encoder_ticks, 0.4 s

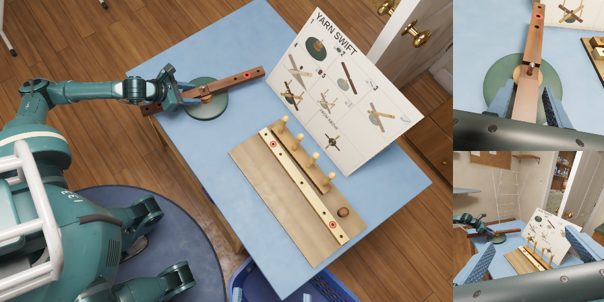R joints 2 68 44 122 -53 61 -43, 370 -290 430, 58 81 -10, 78 -51 37, 110. L joints 3 56 -12 122 -146 55 30, 497 311 66, 77 -12 -63, -15 -99 0, 45. Torso joints 307. Base. Camera 321 -222 1074, 16 29 -94, 87 -48 0
2066,2824,2553,3438,1450,2744,1560,110,2087,2685,1911,3435,384,2677,2385,45,307,0,0,2048

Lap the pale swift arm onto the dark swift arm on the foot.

2066,2824,2553,3438,1450,2744,1560,110,2107,2706,1922,3451,424,2697,2377,45,307,0,0,2048
